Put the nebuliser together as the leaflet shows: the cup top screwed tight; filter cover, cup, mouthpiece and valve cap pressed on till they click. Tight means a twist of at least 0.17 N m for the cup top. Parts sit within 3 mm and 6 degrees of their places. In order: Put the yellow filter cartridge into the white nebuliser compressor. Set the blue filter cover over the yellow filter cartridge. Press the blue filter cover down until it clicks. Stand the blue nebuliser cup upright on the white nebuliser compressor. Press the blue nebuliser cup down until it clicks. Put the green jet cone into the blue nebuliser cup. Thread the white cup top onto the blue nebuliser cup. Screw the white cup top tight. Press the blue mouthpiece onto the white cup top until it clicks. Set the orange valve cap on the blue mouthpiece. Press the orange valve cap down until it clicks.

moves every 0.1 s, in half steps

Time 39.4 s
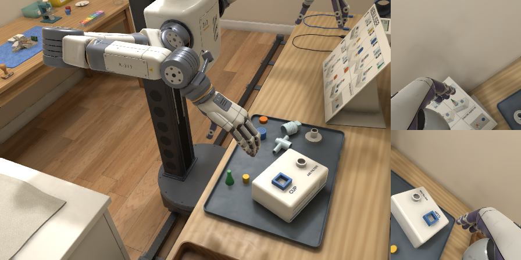C540 R508638400500600500591500459096t515488623i521606624m504606625r487607622l472604602e409586439 L578606483500600500409500541096t515512623i521394624m504394625r487393622l472396602e576576572

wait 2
Ri501500500r500489501l500498501
Ri502500500m501500500r500458494l502476507
Ri502500500m502500500r502437467l506446496
Rm502500500r503450447l507439468
Rr502477457l505462455
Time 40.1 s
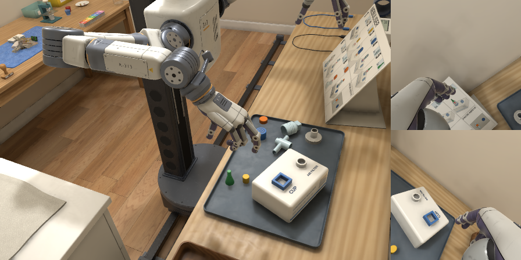C540 R508638400500600500591500459096t515488623i523605624m506606625r489543590l477550597e409586439 L578606483500600500409500541096t515512623i521394624m504394625r487393622l472396602e576576572

Rl501489465
Rl500500486
Rt500501500i501499500m500499500r500501495l500501494
R502504502500494500500t500512501i500485501m500488500 L503500506
R503512506500486500500i500485501 L507500517
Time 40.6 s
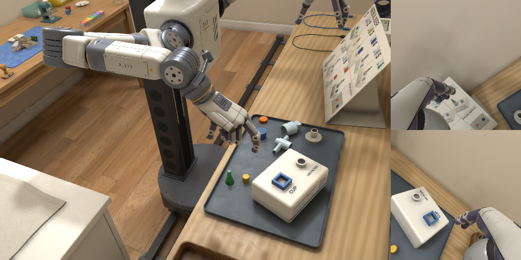C540 R508638400500600500591500459096t515489623i524604625m506605625r490540568l478539561e409587439 L578606483500600500409500541096t515512623i521394624m504394625r487393622l472396602e576576573

R507528513500472500500t500514501i500487500m500488500 L517500538
R510542519500454500500t500512500i500489500m500488500 L525500558
R514554525500442500500t500513500i500488500m500488500 L532500569
R516558527500436500500t500513500i500489500m500488500 L530500567
R514562527500434500500t500505500i500495500m500490500 L525500554
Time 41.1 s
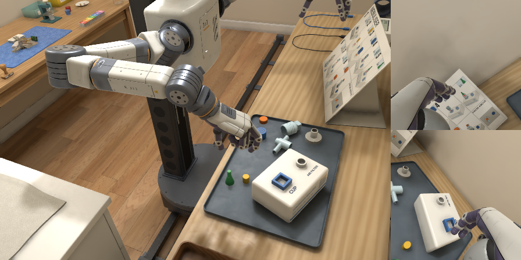C540 R511648405500600500600500497054t515512624i523579625m506583625r490540566l478539560e410598433 L584606496500600500409500541096t515512623i521394624m504394625r487393622l472396602e580579585

R514562527500432500500t500503500i500497500m500495500 L517500538
R514562525500432500500t500502500m500496500 L508500519e502498522
R516560525500432500500t500503500
R516562527500432500500t500509499i500495500m500494499r500500499l501500498
R516562527500432500500t500501500i500499500m500499500r500499500l501500499 L500500500
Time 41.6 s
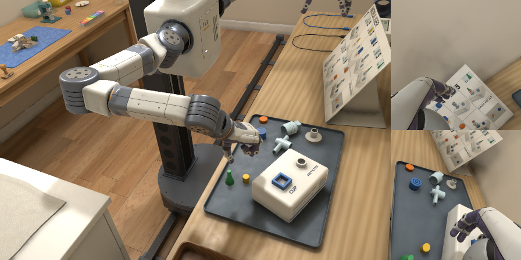C540 R515663412501600500586500551042t515518624i523575625m506575625r490540566l479539560e419610423 L586606501500600500409500541096t515512623i521394624m504394625r487393622l472396602e582579590

R514564527500432500500m500501500r500499500
R512562523500434500500t500497500i500502500r500500501
R510560519500438500500t500499500r500501500
R507558513500446500500
R503548508500464500500
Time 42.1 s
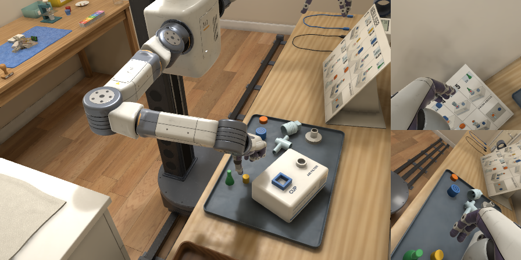C540 R517677417501600500551499586043t515518624i523575625m506575625r490540566l479539559e432622416 L586606501500600500409500541096t515512623i521394624m504394625r487393622l472396602e581579590

R502538504
R500522502
R500512500
hold
hold
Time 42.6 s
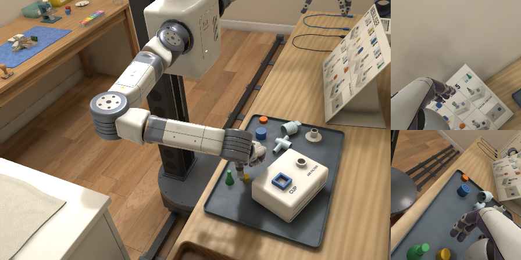C540 R518684418500600500541499591043t515518624i523575625m506576625r490540566l479539559e434624415 L586606501500600500409500541096t515512623i521394624m504394625r487393622l472396602e581579590

hold
R502516500498498502500t500505500i500495500m500495500
R502530500
R502536500t500505500i500495500m500495500
R502528500t500504500i500495500m500495500
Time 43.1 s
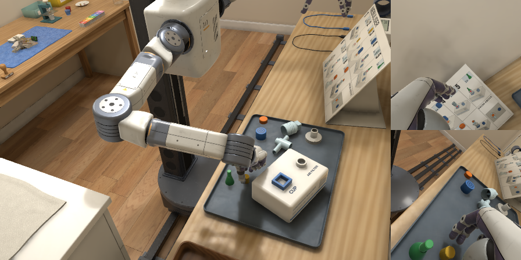C540 R518689417500600500540501591033t515523624i523570625m506570625r490540566l479539559e435625415 L586606501500600500409500541096t515512623i521394624m504394625r487393622l472396602e581579590

R500518500t500504500i500495500m500495500
Rt500504500i500495500m500495500
Rt500504500i500495500m500495500
Rt500504500i500495500m500495500
Rt500504500i500495500m500495500
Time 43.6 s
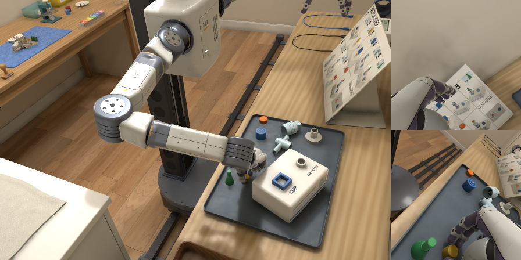C540 R518691417500600499540501591019t515528624i523562626m506562625r490540566l479539559e436626415 L586606501500600500409500541096t515512623i521394624m504394625r487393622l472396602e581579590

Rt500504500i500495500m500495500
Rt500504500i500494500m500495500
Rt499500500i500494500m501500500
Rt500505499i500498499m500498499
R500498500t501511497i499497498m500496498r500500498l500500498
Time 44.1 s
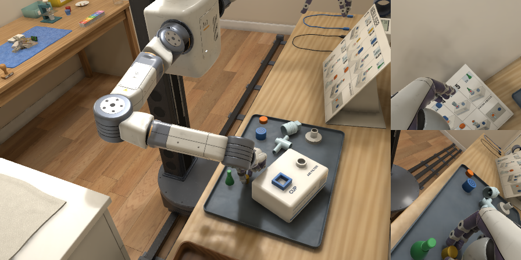C540 R518691418500600499540501591014t515529625i524558626m506559626r490540566l479539559e436626415 L586606501500600500409500541096t515512623i521394624m504394625r487393622l472396602e581579590

R500486500t502513497m500495498r500500497
R502468500t501511497l501500497
R508440499t501511497i499494498m500493497r500500497
R516416497502500500500m499493497r500500497l501501498
R537406495502500498500l500500498
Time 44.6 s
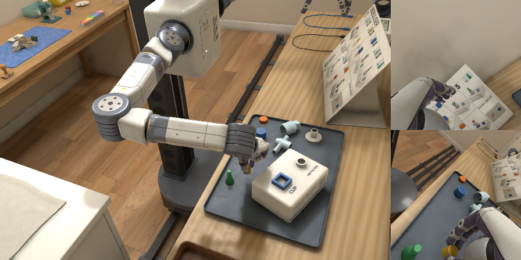C540 R520678417500600500540500592012t516531624i524558625m506559626r490540561l479540555e436625415 L586606501500600500409500541096t515512623i521394624m504394625r487393622l472396602e581579590

R559414493504500498500t500511497r500500497l500500498
R583432491t500512496i499493498l500500498
R597450488504500500500t501513496m500493497r500501497l500501498
R607466489t501514496m500492497l500501498
R607478489502500498500r500501498e619520496
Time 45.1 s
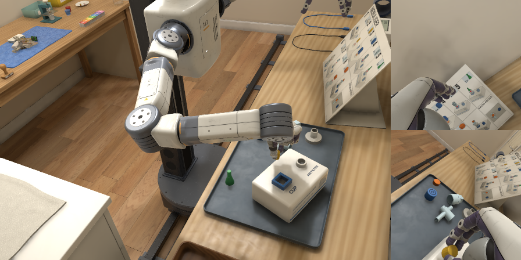C540 R541664415501600503540497591012t516531624i524558626m506559626r490541558l479540552e456634412 L586606501500600500409500541096t515512623i521394624m504394625r487393622l472396602e581579590

R599486490502500498500t501515496r500501498l500501499
R583494491i498493497l500501499
R555508495500500498500r499501499
R526518496r499502499
R506516499
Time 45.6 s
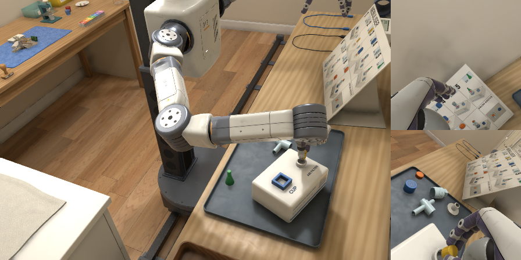C540 R556665413502600504540495591012t516532625i524558625m506559626r490543556l478542551e475636413 L586606501500600500409500541096t515512623i521394624m504394625r487393622l472396602e581579590

hold
hold
hold
R500506502494500499500
R500514502490500499500
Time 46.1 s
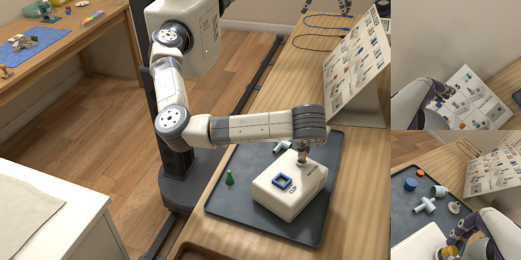C540 R556666413502600502540498591012t516532625i524558625m506559626r490543556l478542551e475636413 L586606501500600500409500541096t515512623i521394624m504394625r487393622l472396602e582579590

R500520502
R500522500
R500524500
R500524500
R500516500
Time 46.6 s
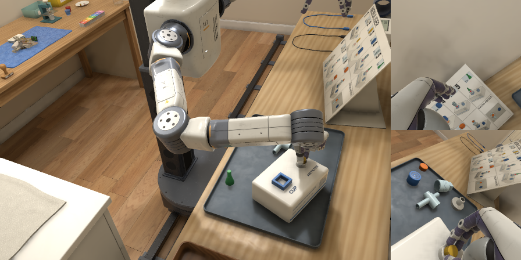C540 R556671414502600500540499592012t516531625i524558625m506558625r490543556l478542551e473638413 L586606501500600500409500541096t515512623i521394624m504394625r487393622l472396602e582579590

R500506500
R500506500500500502500
hold
hold
Rt500508498i499497499m500496499
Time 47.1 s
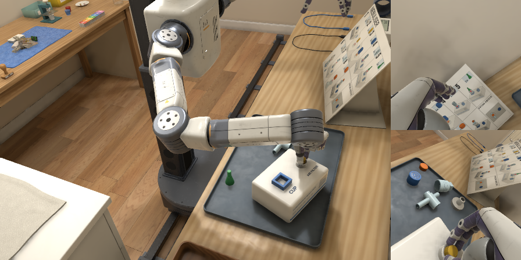C540 R556671414502600500540500592012t516531625i524557625m506558625r490543556l478542551e473638413 L586606501500600500409500541096t515512623i521394624m504394625r487393622l472396602e582579590

Rt499500500i500500501m500500501
Rt500498500i500502500m500502500
R500504500t500496500i500504500m500505500
R500492500t500491499i500512499m500513500r500499502l500499501
R499476506t499479499i500523500m500528500r501496503l501497503
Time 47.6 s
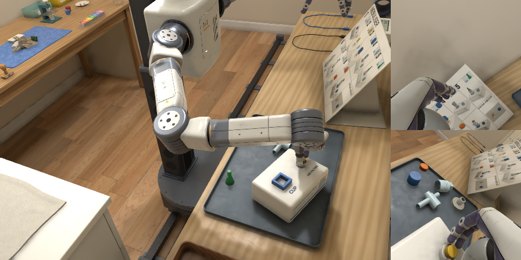C540 R556670413502600500540500591028t516523625i524566625m506567625r490542557l478541552e473638413 L586606501500600500409500541096t515512623i521394624m504394625r487393622l472396602e582579590

R492462527t499483499i500521500m500526499r500499505l501498505
R479462554t499490500m500513500r500499503
R469488578t500498500m500502500r500501505l500500502
R464516589m500498501l500500502
R464536593502500502500
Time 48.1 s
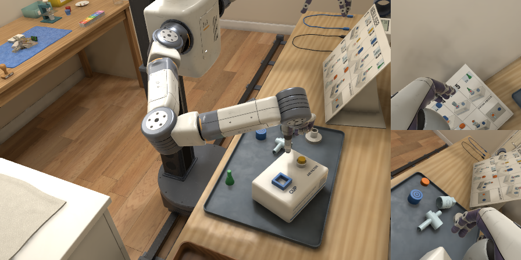C540 R550667429502600499540500592060t515510624i524583625m506585625r490541564l478539557e466637412 L586606501500600500409500541096t515512623i521394624m504394625r487393622l472396602e582579590

R464542593m500499500r500500502l500500502e448502500
R464544593m500499500e456498500
R462542595l501500502
R464540593r500499501
R464542591502502502500
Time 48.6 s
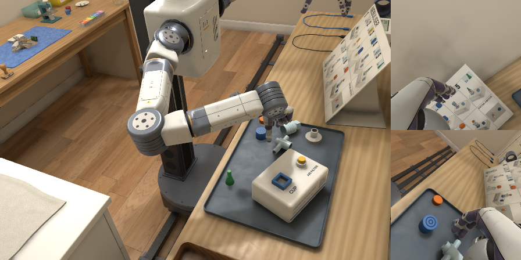C540 R541678452501600499540500591059t515510624i524584625m506584625r490541566l479539559e456637412 L586606501500600500409500541096t515512623i521394624m504394625r487393622l472396602e582579590

R467538583
R472532572
R479524552
R487516535
R495508516
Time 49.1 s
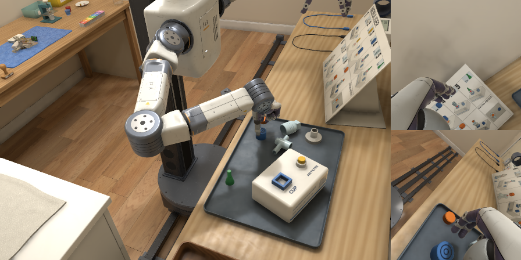C540 R536684466500600500541500591059t515510624i524584625m506584625r490540566l479539559e454639413 L586606501500600500409500541096t515512623i521394624m504394625r487393622l472396602e582579590

R497502506
R500500500
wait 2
R500518500t500505500i500495500m500495500
R500536498500498500500
R500542498t500505500i500495500m500495500
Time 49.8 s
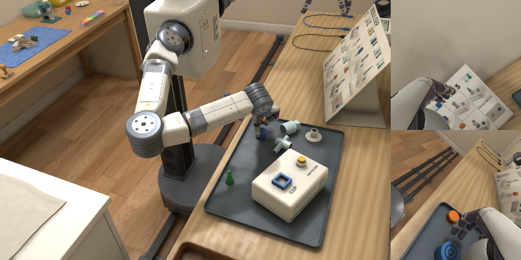C540 R536688466500600500541500591051t515514624i524579625m506579625r490540566l479539559e454640413 L586606501500600500409500541096t515512623i521394624m504394625r487393622l472396602e582579590

R502532498t500504500i500495500m500495500
R500518502t500504500i500495500m500495500
Rt500504500i500495500m500495500
Rt500504500i500495500m500495500
Rt500504500i500495500m500495500
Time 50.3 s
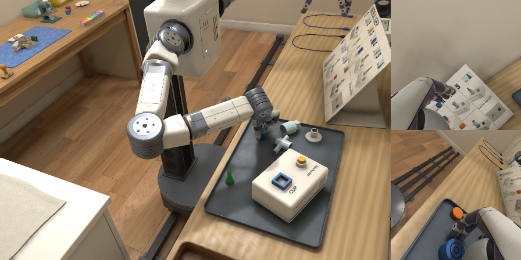C540 R536691466500600500540500592038t515519624i524572625m506572625r490540566l479539559e454641413 L586606501500600500409500541096t515512623i521394624m504394625r487393622l472396602e582579590

Rt500504500i500495500m500495500
Rt500504500i500495500m500495500
Rt500504500i500495500m500495500
Rt499500500i500495500m501500500
Rt500506499i499499500m500498499
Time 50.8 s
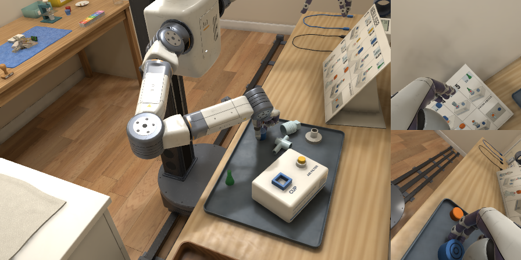C540 R536691466500600500540500592032t515520625i524566626m507568626r490540566l479539559e453641413 L586606501500600500409500541096t515512623i521394624m504394625r487393622l472396602e582579590

R500498498t501512498i499497499m500496498r500500497l500500498
R502486498t502515497i499496498m499494498
R503470494t501510498i499496499m500495499r500500497l501500497
R508444481t501511498i499494499m500493498r500500497
R516428459t500511498r500500497l501501497
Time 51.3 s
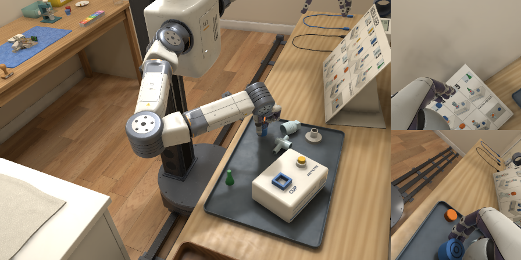C540 R537684464500600500540500592029t516523624i523567626m506568626r490540562l479539556e454640413 L586606501500600500409500541096t515512623i521394624m504394625r487393622l472396602e582579590

R526430432r500500497
R534442413t500512497r500500497l500500498
R538452403t500513497i499493498l500500498e524490496
R541458399r500501497l500500498e532492497
R541460399500500500500t500514497m500493497l500501498e538494497
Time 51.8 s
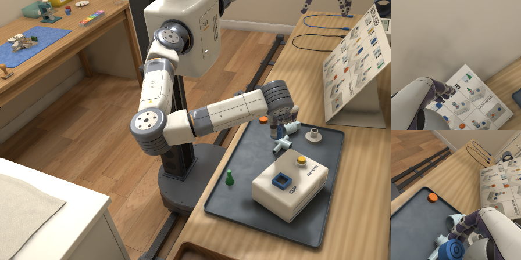C540 R545671442500600501540499591029t515523624i523567626m506567625r491541558l479540552e458637412 L586606501500600500409500541096t515512623i521394624m504394625r487393622l472396602e581579590

R539460399t501515497m500492497
R539460399i499493498r499501499l500501499
R539462401l500501499
R536468409r499502499
R531476420
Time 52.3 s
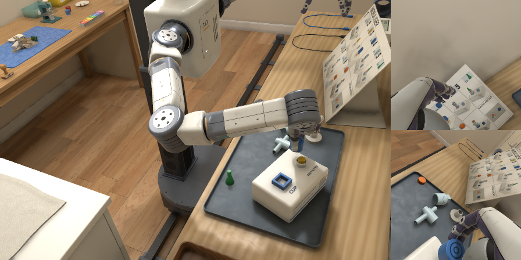C540 R554662419500600501540499591029t515523624i523566625m506567625r490542556l478541551e471636412 L586606501500600500409500541096t515512623i521394624m504394625r487393622l472396602e581579590

R521496448
R510514475
R503516492
hold
hold
hold
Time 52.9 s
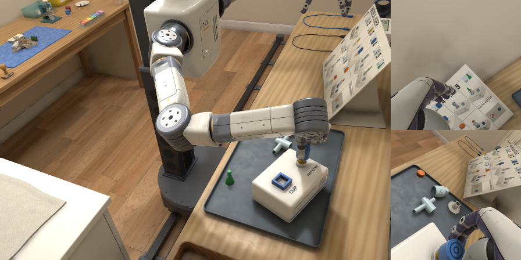C540 R556663413500600500540500591029t515523624i523566625m506567625r490543556l478542551e476636413 L586606501500600500409500541096t515512623i521394624m504394625r487393622l472396602e581579590

R500506500502500500500
R500512502
R500516502
R500518502
R500518500
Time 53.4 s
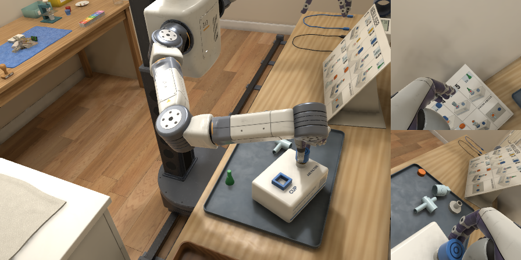C540 R556666414500600501540499592029t515523624i523566625m506567625r490543556l478542551e475637413 L586606501500600500409500541096t515512623i521394624m504394625r487393622l472396602e581579590

R500518500
R500518500
R500520500
R500520500
R500520500502500500500
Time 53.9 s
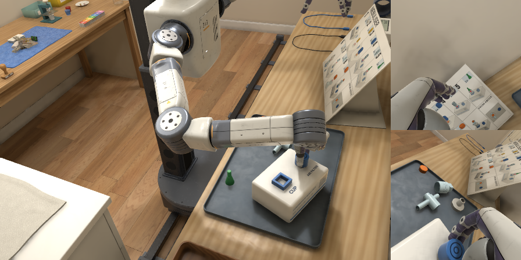C540 R556671414500600501540499591029t515523624i523566625m506567625r490543556l478542551e475638413 L586606501500600500409500541096t515512623i521394624m504394625r487393622l472396602e581579590

hold
hold
R500502500
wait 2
Rt500508498i500497499m500496499
Rt499500500i500499500m500499500
R500492500498500500500t500498500i500502500m500502500
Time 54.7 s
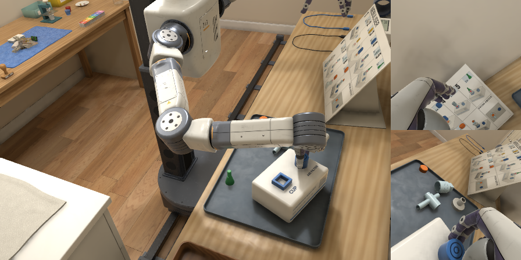C540 R556672414500600502540498591031t515521624i524567625m507567625r490543556l478542551e475639413 L586606501500600500409500541096t515512623i521394624m504394625r487393622l472396602e581579590

R500478500t500496500i500504500m500504500
R500466496498500500500t500496500i500505500m500505500e498482498
R500464496498500500500t500498500i500505500m500504500
R498476496t500501500m500503500r500499502l501498503
Rr500498506l500498505
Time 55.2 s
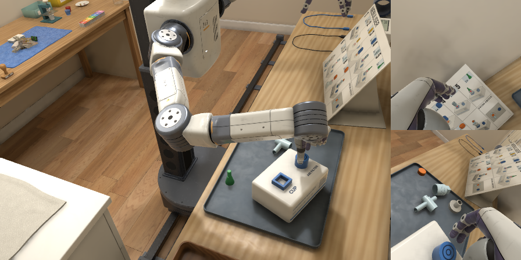C540 R556665413500600500540500592040t515518624i524573625m507573625r490542557l479540552e475636413 L586606501500600500409500541096t515512623i521394624m504394625r487393622l472396602e581579590

Rr500499505l500499504
Rl500500502
Rr500498503l500500502
Rt500511500i500489500m500489500r500499505l501499504
Rt501512498i499494499m500494498r500500503
Rt500504500i500496500m500496500r500501502
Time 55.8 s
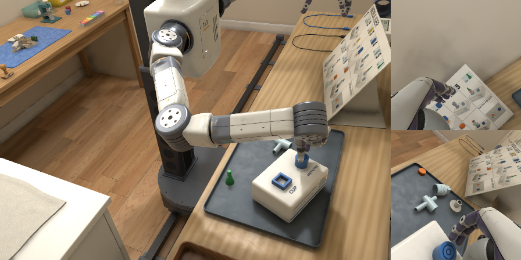C540 R556665413500600500540500591024t515527624i524566625m507567625r490540565l479539559e475636413 L586606501500600500409500541096t515512623i521394624m504394625r487393622l472396602e581579590

Rt500503500i500496500m500496500r500500501
Ri500497501m500497501
Rt499503500i500496500m500496500
Rt501516495i499492497m499492497r500500499l500500499
Rt500501500i500498500m500499500r500500501l500500501
